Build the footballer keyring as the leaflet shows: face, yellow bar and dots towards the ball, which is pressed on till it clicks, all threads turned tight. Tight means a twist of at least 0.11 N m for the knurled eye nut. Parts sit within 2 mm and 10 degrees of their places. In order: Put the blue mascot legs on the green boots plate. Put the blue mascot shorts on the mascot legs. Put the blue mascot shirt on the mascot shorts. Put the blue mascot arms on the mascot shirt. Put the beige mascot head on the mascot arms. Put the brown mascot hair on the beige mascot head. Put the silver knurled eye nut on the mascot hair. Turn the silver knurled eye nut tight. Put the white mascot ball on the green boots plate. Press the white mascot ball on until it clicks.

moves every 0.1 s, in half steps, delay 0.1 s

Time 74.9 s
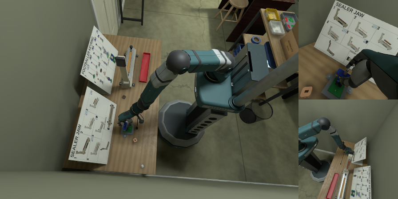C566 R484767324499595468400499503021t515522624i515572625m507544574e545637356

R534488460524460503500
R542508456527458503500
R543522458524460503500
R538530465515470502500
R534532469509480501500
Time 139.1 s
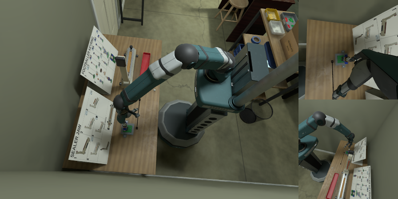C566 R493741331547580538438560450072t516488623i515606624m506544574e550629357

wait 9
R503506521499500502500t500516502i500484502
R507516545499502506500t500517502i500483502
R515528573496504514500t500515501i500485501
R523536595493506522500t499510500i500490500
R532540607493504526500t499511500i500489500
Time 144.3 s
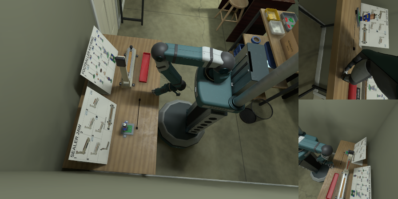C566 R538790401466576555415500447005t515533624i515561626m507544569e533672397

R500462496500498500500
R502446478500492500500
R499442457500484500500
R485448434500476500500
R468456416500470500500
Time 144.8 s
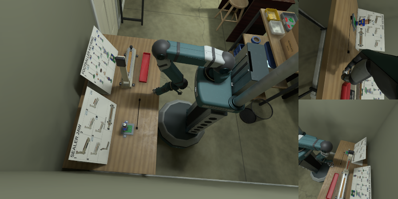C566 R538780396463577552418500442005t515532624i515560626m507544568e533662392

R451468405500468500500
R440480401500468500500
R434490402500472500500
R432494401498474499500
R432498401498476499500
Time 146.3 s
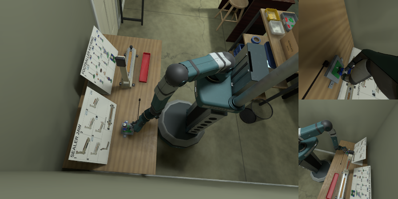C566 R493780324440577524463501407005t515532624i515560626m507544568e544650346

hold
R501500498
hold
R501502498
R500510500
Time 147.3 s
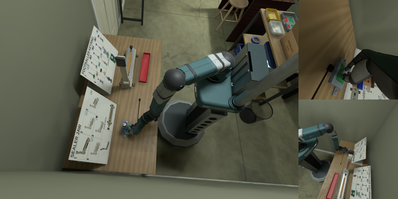C566 R492785323440577524464500407005t515532624i515560626m507544568e544655345

hold
hold
Rt502505499i501495499
hold
Rt501504499i500497499
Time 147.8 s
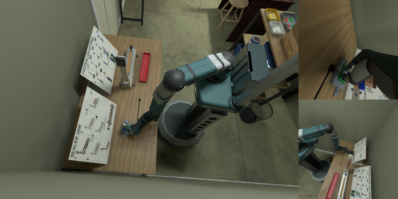C566 R492786323440577524464500407005t516532624i516560626m507544568e543656345

Rt500501500i500499500
Rt499499500i500501500
Rt499497500i500503500
Rt499495500i499505500
hold
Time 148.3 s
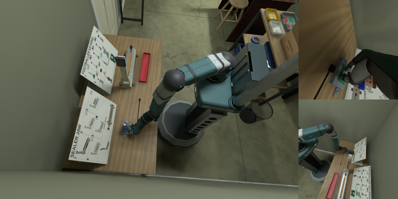C566 R492786323440577524464500407009t515529624i515563626m507543568e543656345

Rt500499500i500503500m500500502
hold
Rm500500502
Rm500500502
R502498501t500506500i500493500m500500504
R502486501
R501474503i500492499
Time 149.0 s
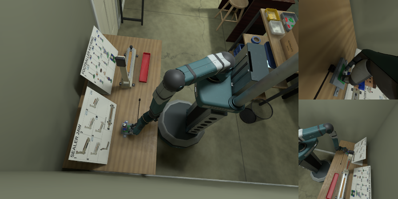C566 R492786323440577524464500407008t515531625i515563626m507543573e543656345

R501480503t500505500i501492499
Rt500504500i501493500
R500500500t500505500
Rt500505500i500495500
R500504500t500505500
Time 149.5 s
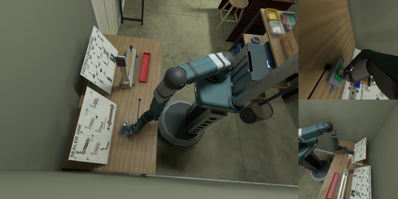C566 R492783323440577524464500407000t515538625i516553626m507543574e544653346

R502510501
R502512501t501504498i501494498
R502514501t501505498i501492498m500500498
R502520501t501509496i502489496m500500497
R503522502t501511496i502487495m500500497
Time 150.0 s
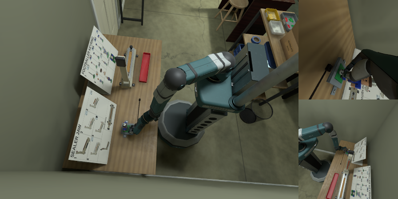C566 R492784323439576523464499407000t514540624i517551625m507544572e544654345

R504522505m500500497
Ri502488496m500500497
Rm500500497
Rt502510497m500500497
R504518505m500500497
R502504504m500500497
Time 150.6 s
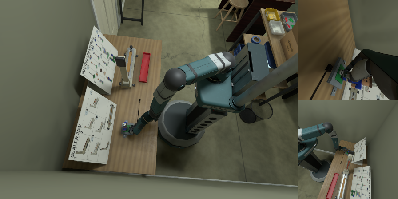C566 R492784323439576523464499407000t514540624i517551625m507544568e544655345

R503486502m500500497
R521472501501498498500
R544460497500496500500i502489496m500501498
R573452494500492500500t502511496
R588446491500488500500t502510496i502490496
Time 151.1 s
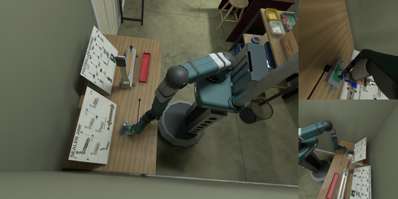C566 R499777323440577522466500406000t514540624i517550625m507544564e547645344

R589444494500488500500t502501499i500501500m500500502
R579444495500488500500t501483501i498520502m500499507
R557454496500492500500t501471500i498534501m500499509
R537468497500494500500i498531500m499500506
R517484499i499520498m499500505
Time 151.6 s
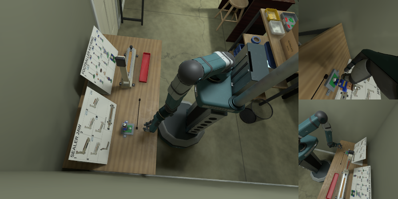C566 R518764321438577516475500403022t515521625i516571627m507543571e556632341

hold
R500500500m500500502
hold
Ri500501500
hold
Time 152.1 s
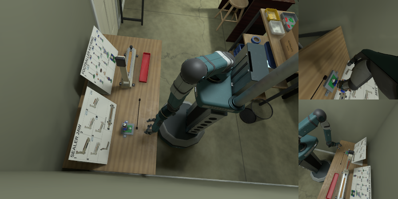C566 R520763321438577516476500403039t515510624i515584625m506544574e557631341

hold
hold
hold
hold
hold
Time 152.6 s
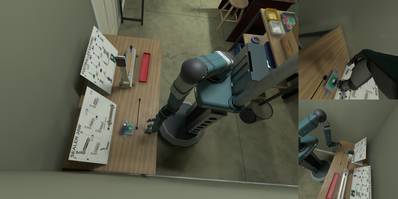C566 R520763321438577516476500403040t515509624i515584625m506544574e557632341

done
